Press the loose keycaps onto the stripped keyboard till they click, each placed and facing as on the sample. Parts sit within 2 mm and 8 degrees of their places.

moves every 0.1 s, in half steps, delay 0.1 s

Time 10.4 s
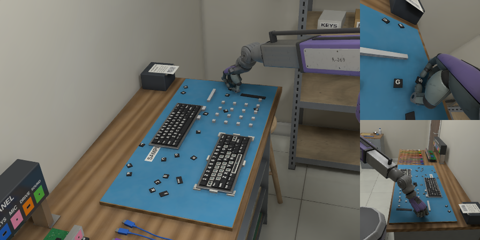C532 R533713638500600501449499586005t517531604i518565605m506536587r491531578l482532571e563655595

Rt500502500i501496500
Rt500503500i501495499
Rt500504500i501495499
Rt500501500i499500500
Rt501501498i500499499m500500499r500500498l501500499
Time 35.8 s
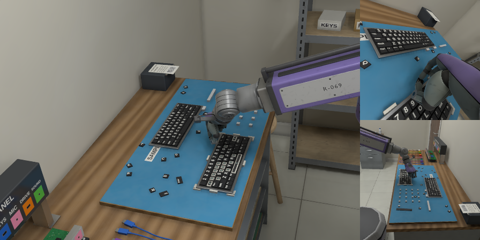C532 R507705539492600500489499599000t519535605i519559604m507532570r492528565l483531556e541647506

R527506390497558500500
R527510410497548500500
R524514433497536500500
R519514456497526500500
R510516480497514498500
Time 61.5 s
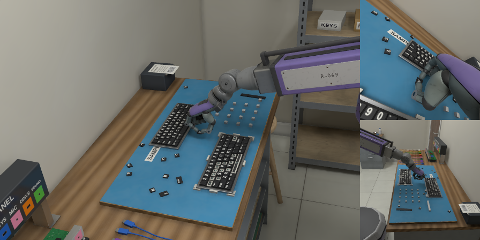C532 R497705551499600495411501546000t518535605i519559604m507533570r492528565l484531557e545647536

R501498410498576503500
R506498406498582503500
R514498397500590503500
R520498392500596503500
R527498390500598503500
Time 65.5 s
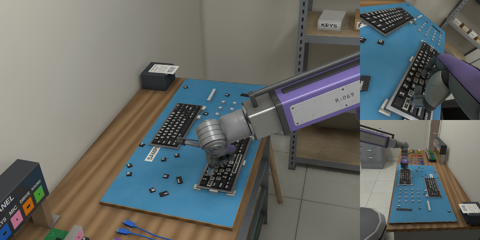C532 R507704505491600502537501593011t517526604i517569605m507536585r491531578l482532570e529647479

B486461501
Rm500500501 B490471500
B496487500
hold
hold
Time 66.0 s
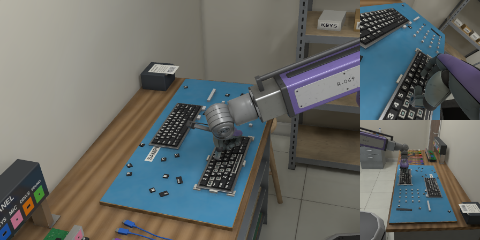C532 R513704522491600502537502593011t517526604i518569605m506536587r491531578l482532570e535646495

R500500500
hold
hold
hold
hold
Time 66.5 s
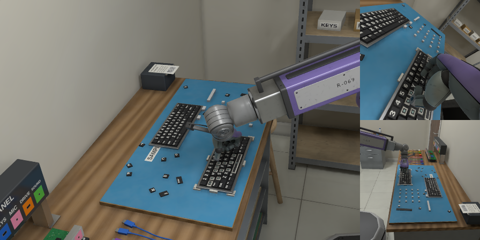C532 R513704521491600502537502593011t517526604i518569605m506536587r491531578l482532570e534647495

R504500524
R508500549500502500500
R513500581500504497500
R517502602
R519502619500504497500
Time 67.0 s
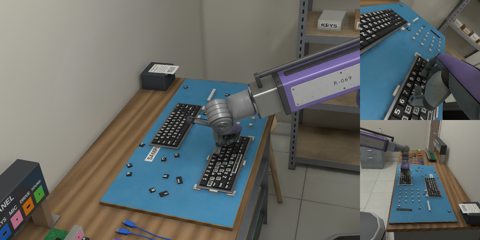C532 R514704532492600502538502592011t517526604i518569605m506536587r491531578l482532570e535647501

R520502624500504497500
R519502629500504497500
R519502629501504496500
R521500630502504497500
R519498629501506498500
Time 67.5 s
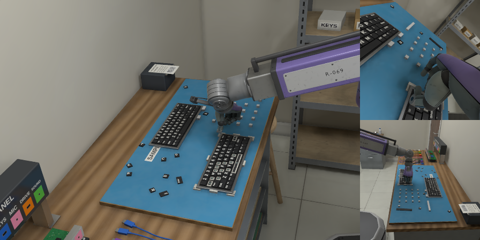C532 R519705562495600500541502591011t517526604i518569605m506536587r491531578l482532570e537647526

R519498629501506498500
R518498630501504496500
R520498627501504496500
R520498627
R519500629501504498500
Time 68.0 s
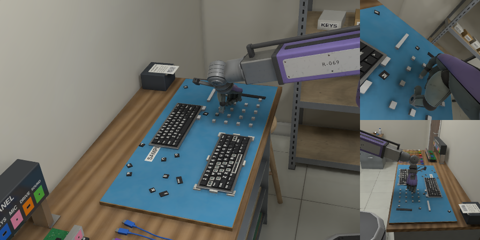C532 R524705592497600500544501590011t517526604i518569605m506536587r491531578l482532570e537648552

R519500626501506496500
R517502615
R515504598
R512508575501502498500
R507508553
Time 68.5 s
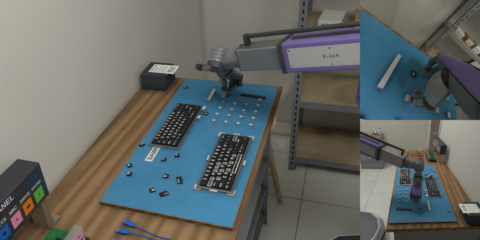C532 R528706620499600499547501588011t517526604i518569605m506536587r491531578l482532570e537649578

R505506529
hold
hold
hold
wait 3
R500498497
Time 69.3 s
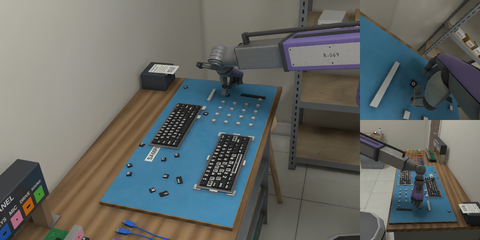C532 R529707625500600500548500588011t517526604i518569605m506536587r491531578l482532570e537650584

hold
hold
hold
R500514500t500502500i500498500
R499528502500498500500t500505500i500495499
R499532502
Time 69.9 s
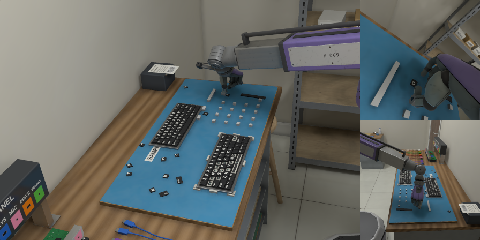C532 R528708625500600500548500588011t517526604i518569605m506536587r491531578l482532570e537651584

R500524500i501495499
Rt500502500i501495499
hold
Rt500502500i500496500
Rt500503500i500496500
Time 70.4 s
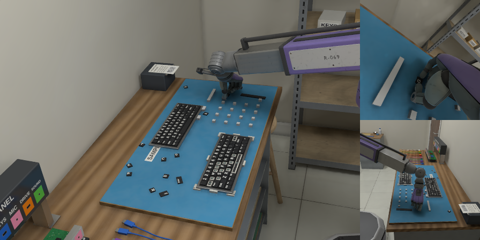C532 R528713625500600500547500588002t517532604i519561604m506536587r491531578l482532570e537655584

Rt500503500i500496500
Rt500500499i500499500
Rt501502498i501497498m500499498r500500498l501500499
Rt501503498m500498496r501499496l501499497
R500494500t501504499i501496498m500498496l502499496
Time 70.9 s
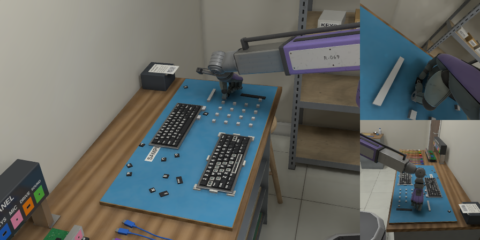C532 R528713625500600500547500588000t517533604i519559604m506536587r491531578l482532569e537655584

R500486500t500504498m500498496r500499496l501499496
R500476500t500505498i501494498m501498496r500499496l501500496
R501472498m501499496r500499496l501500496
R501478498i501494497m500499496r500499496l501500496
Rt499505497m500499496r500499496l501500496
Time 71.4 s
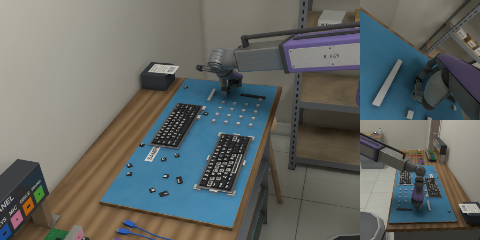C532 R528709625500600500547500588000t518534605i520559604m507533580r492530572l483531563e537652584

R502498501m500499496r500499496
Rm500499496r500499496l500500497
Rm500499496r500500496
hold
R501496496t500505496m500500497r500500497
R499488479
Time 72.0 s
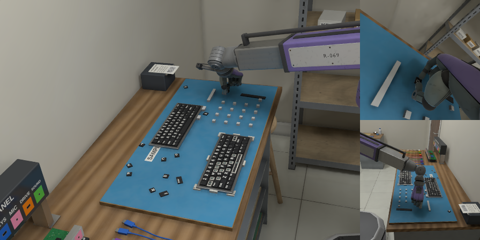C532 R528708625500600500547500588000t518535605i520559605m507531573r492528566l483531557e537651584

R496478456502498501500
R492480423m500501498r500501498
R488490395502498501500
R487496373500498503500
R487498366500498503500
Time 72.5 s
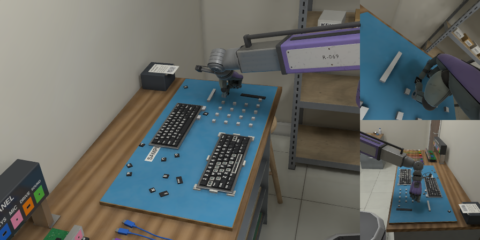C532 R527705612499600501546500589000t518535605i520559605m507532570r492529565l483531557e537648571

R487500363500498503500
R485500362500496503500
R486500365499496504500
R486500365499496504500
R487500363
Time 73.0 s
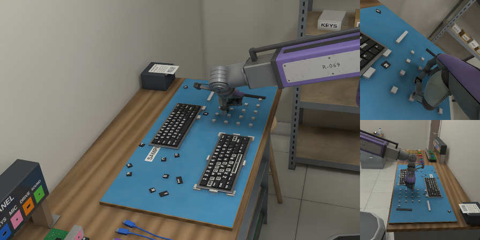C532 R523705579497600503544499590000t518535605i520559605m507532569r492529564l483531557e538648543

R485500362500498503500
R486500365500498503500
R485500362499496504500
R486500365
R486500368498498503500
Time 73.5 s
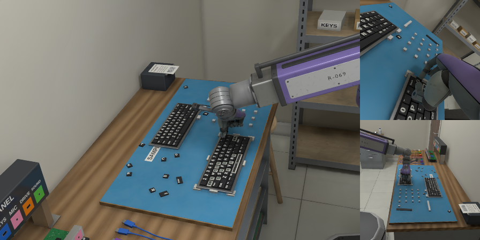C532 R519705546493600504542499591000t518535605i520559605m507532569r492529564l483531557e538648515

R487504379499498502500
R488508395499498502500
R490512421499498502500
R493514444
R496514469
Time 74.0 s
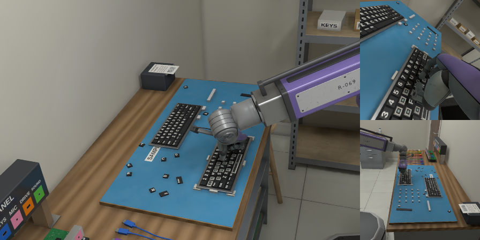C532 R516706519492600505540499592000t518535605i520559605m507532569r492529564l483531557e537649492

R499514489
R500510500
R502508501
hold
hold
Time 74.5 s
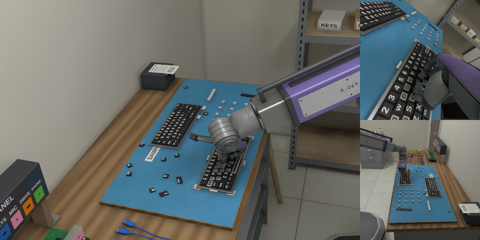C532 R516709515491600504540500592000t518535605i520559605m507532569r492529564l483531557e536651489

hold
hold
hold
R502500504
hold
hold
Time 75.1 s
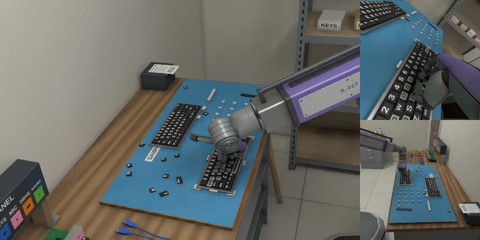C532 R516710515491600504540500592000t518535604i520559605m507532569r492529564l483531557e536652489

hold
R500498503497502500500t500503498i500495497
R500496503496504502500t500501499i500498499r500500499
Rt500499500i500501500r500501500
Rr499500500
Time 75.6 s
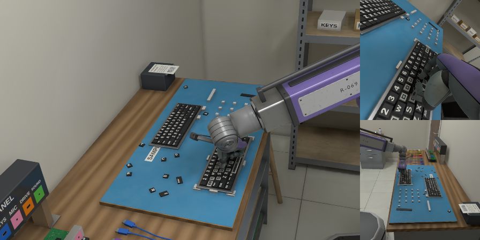C532 R516710515491600503541501591000t518535604i519559605m507532569r492529564l483531557e536651490

R500496500t500498500i500501500r500500499
R499492502500498500500t500497500i500504501m500501506r500500503l500500502
R485484509500492500500t500494500i499507501m500501511r500500503l500500508
R467476520498484499500t499492500i498508500m500502511r499501510l500500507
R439480533500474497500t499495500m499503510l499501509
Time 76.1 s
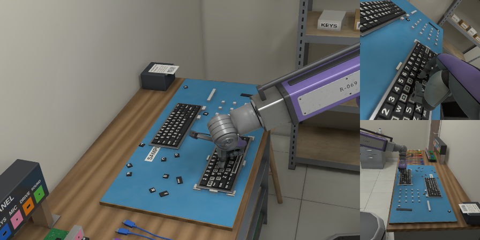C532 R515708516491600502540502592002t518531604i519564605m507533575r492529567l483530559e536650491

R416486546500464497500m499503507r499502506
R402496555500456497500m500501503r500501503l500501505
R394498559500452497500m500501503r500501502
R391498560502452497500l500501502
R392498558502452497500r500500501l500501502
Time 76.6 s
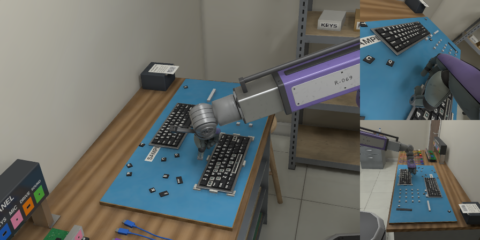C532 R495705526494600499510502599011t517526604i517569605m506535585r492531577l482531569e523648500

R389498558501450498500
R388498560501450498500
R391498560503450500500
R392500558503452500500
R403502554503456500500
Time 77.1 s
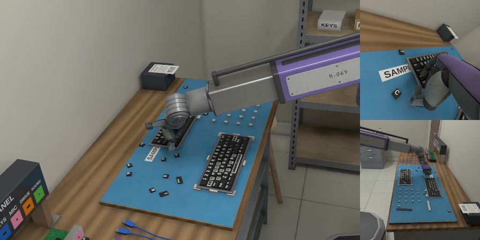C532 R469705540499600498470501596011t517526604i517569605m506536587r492531578l482532570e505648514

R417504545503462500500
R436508534503470500500
R456510524502480501500
R477506513
R492500507499496502500
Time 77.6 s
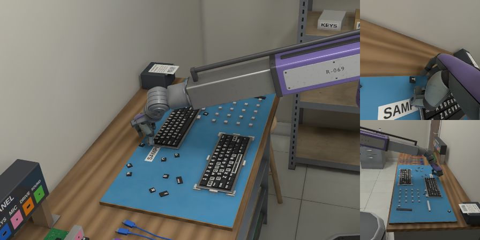C532 R450707550501600500444500583011t517526604i517569605m506536587r492531578l482532570e492651525

hold
hold
hold
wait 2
R501498498
hold
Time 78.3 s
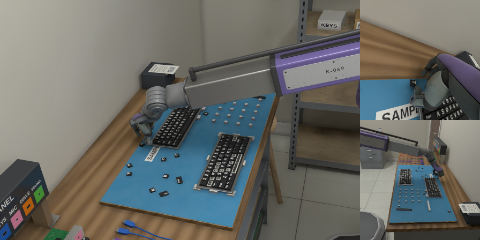C532 R449707551500600500443500582011t517526604i517569605m506536587r492531578l482532570e492651527

R503498500
hold
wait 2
R500514497500498500500t500504500i500497500
R498528496t501505500i501495500
R498530496
